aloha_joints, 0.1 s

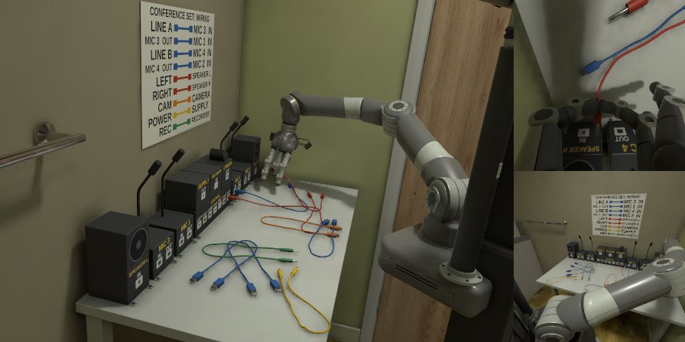R joints 34 66 71 63 -87 95 -126, 778 -24 57, 9 7 -99, -51 86 1, 0, tips 0 -12 159, 30 95 177, 0 8 161, -30 95 177. Torso joints 563. Camera -430 1059 574, 74 -60 -30, -61 -79 7
[0.593, 1.152, 1.239, 1.098, -1.516, 1.650, -2.191, 0.00, 0.000, -0.012, 0.159, 0.030, 0.095, 0.177, 0.000, 0.008, 0.161, -0.030, 0.095, 0.177, 0.563]

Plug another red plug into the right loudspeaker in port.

[0.535, 1.201, 1.214, 0.953, -1.549, 1.683, -2.321, 0.00, 0.000, 0.007, 0.145, 0.030, 0.094, 0.177, 0.000, -0.022, 0.138, -0.030, 0.095, 0.177, 0.563]
